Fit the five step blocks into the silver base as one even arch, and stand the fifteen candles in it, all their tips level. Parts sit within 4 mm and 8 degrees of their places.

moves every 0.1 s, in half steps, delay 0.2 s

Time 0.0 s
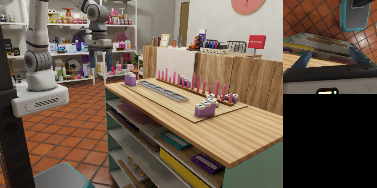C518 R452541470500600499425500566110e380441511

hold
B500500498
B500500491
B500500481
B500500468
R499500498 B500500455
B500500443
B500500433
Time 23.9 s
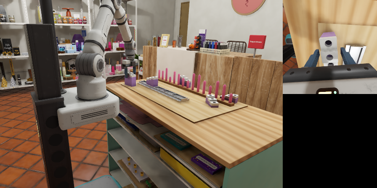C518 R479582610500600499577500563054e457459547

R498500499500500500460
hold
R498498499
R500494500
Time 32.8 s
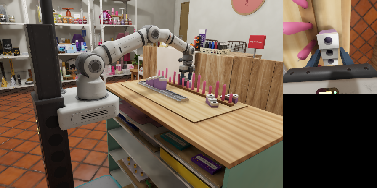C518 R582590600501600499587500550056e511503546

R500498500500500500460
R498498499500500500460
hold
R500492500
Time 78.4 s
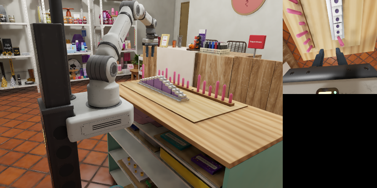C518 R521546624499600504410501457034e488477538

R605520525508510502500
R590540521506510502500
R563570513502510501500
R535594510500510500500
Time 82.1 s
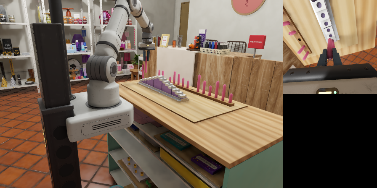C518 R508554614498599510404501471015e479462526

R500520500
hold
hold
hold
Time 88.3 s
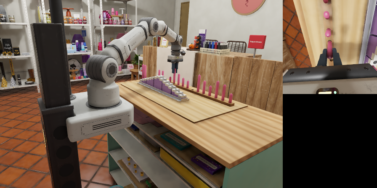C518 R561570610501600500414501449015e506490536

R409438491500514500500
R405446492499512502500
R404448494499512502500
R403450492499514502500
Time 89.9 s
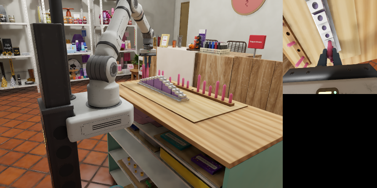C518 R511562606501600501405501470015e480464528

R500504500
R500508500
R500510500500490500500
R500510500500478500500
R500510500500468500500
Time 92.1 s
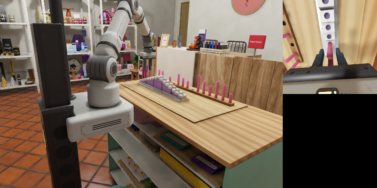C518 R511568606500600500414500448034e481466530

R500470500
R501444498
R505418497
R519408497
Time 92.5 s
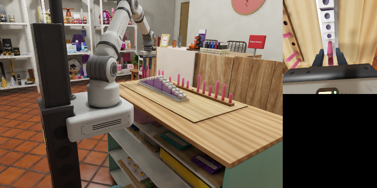C518 R511562606500600500414501448034e480464528

R547416494
R575440492
R594474491
R605500490
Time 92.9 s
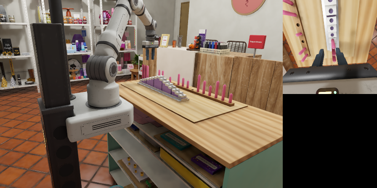C518 R518547606501600500414501448034e481462524

R607514488
R608518486
R607520488
R605524488
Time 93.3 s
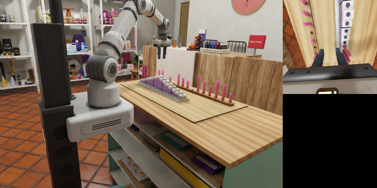C518 R539547603500600500414500448034e491466526

R599538488
R588554489
R568576494
R545592496
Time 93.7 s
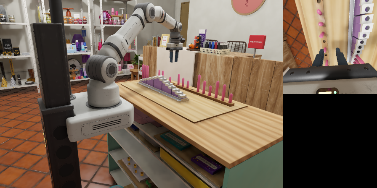C518 R560553601500600500414500449034e503476528

R522600496
R507594498
R500576500
R500552500
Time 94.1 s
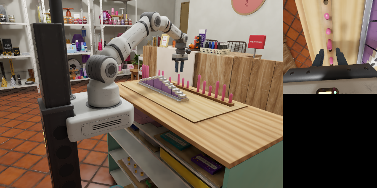C518 R568572600500600500414500448034e511487531

R500524500
hold
hold
R498500499500500500476
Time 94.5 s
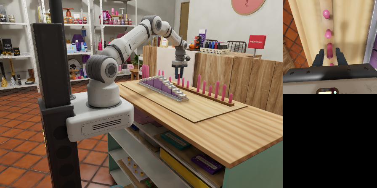C518 R568581600500600500414500448034e512491533

hold
hold
R500498500
hold
hold
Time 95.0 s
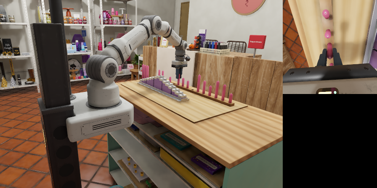C518 R568581600500600500414500448015e512491533

R500500500500500500494
R500494500
R500488500
R500468500
R500446500
R498420499500504500500
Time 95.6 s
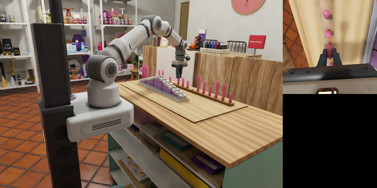C518 R568580600500600500414500448015e512491533

R494402498500506500500
R488394499500508500500
R482392499500508500500
R469398500500508500500
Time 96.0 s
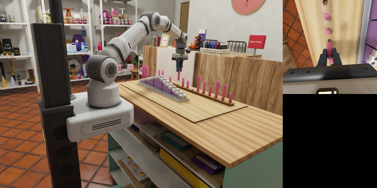C518 R568566600500600500413500450015e510485531

R454404500500508500500
R432428500500508500500
R411454500500508500500
R398482501499508502500
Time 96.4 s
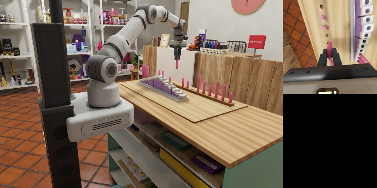C518 R562545600501600500410501456015e504476527

R392498499499508502500
R393508497500508500500
R393512497500508500500
R399526499499508502500
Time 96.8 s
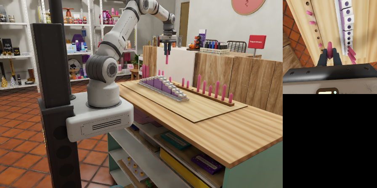C518 R539540600501600500408501462015e489463522

R409548500499508502500
R432570500500508500500
R454584500500508500500
R477578500
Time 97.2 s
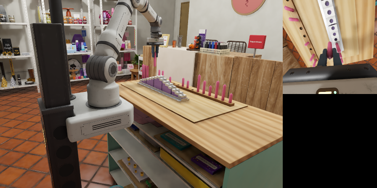C518 R519547600501600500406501467015e481459520

R492564500500504500500
R498538499
hold
hold
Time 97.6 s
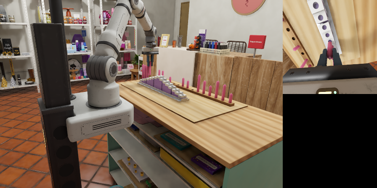C518 R515562600501600500404501470015e481461524

hold
R500502500
R500506500
R500510500
R500510500500490500500
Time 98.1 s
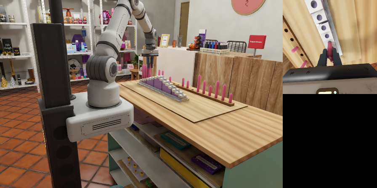C518 R515563600501600500404501471015e481461524

R500510500500476500500
R500510500500468500500
R500510500500466500500
R498510499500476500500
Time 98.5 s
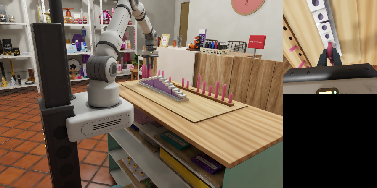C518 R515565600501600500407501463015e482462525

R499510498
R500512500
R500508500
hold
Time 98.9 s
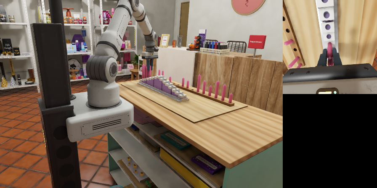C518 R515567600501600500414501448015e482463526

hold
R500500500500500500519
hold
hold
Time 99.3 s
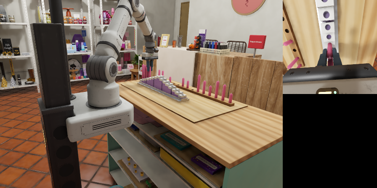C518 R515568600501600500414501448015e482463526

hold
hold
hold
R500490500
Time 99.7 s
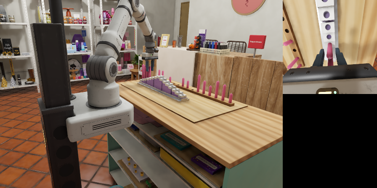C518 R515568600501600500414501448034e482463526

R500468500500502500500
R500440500500506500500
R501416502501516502500
R506410516503522503500
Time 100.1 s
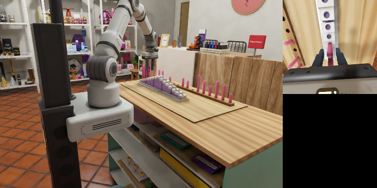C518 R515566600501600500414501449034e482462525

R520422547507526504500
R532450578511526505500
R541482599515526506500
R543502605517526505500
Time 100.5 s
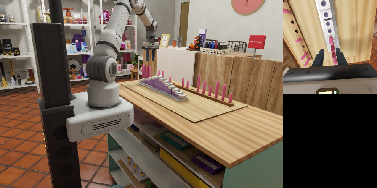C518 R517548604499600503408501461034e481460522

R543508605520526503500
R543510605520526503500
R545514606520526503500
R544528602518526501500
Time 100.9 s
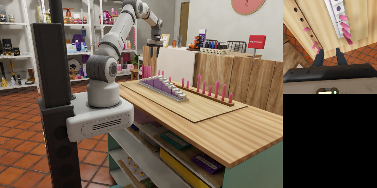C518 R526547627498599516402501481034e490477536

R537550589516526500500
R530574571513526499500
R523594550509526498500
R516604531504522499500
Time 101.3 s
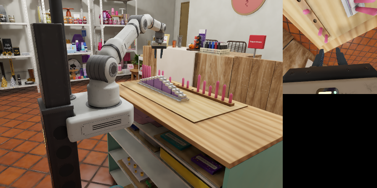C518 R534552645500596526400500498034e494492545

R507604519
R504596509500504500500
R501576504
R500552500
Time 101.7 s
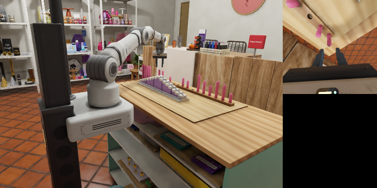C518 R538572652504595530401500512034e496507551

R500524500
hold
hold
hold
